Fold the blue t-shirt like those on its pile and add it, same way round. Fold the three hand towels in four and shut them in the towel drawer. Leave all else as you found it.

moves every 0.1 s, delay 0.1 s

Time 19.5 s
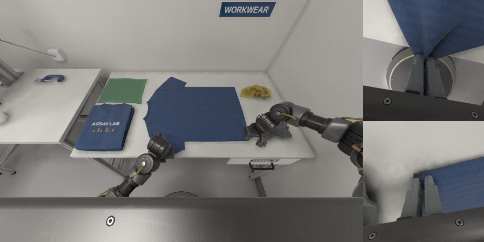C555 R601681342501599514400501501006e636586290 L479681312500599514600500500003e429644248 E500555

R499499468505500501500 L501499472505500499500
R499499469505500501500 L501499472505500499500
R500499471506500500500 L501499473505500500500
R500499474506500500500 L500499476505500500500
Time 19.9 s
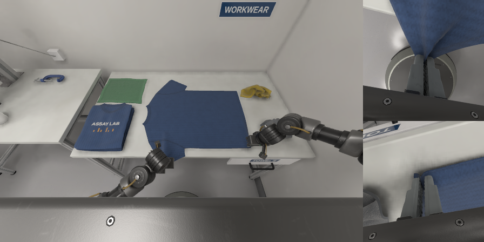C555 R601681330500598521400500501006e644585279 L479680301500598522600500500003e417643246 E500555

R500500476505500500500 L500499479505501500500
R499500481505499500500 L501499483505501499500
R499500485505499500500 L501500486504500500500
R500500490 L500500490503500500500
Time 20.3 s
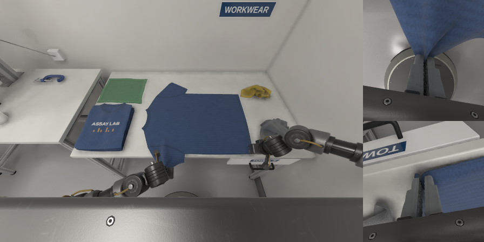C555 R601681321500596529400500500006e649584269 L479680293500596530600500500003e405639253 E500555

R500500493e504496495 L499500493501500500500
Re502496500 L499500496
hold
hold
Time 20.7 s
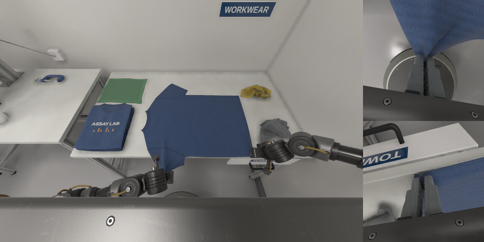C555 R601680318500595531400500500006e650583268 L479680290500595531600500500003e404638254 E500555

L500500500
hold
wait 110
R500495500499500500500 L500489501504500500500
R500491501497500500500 L500478502507500500500
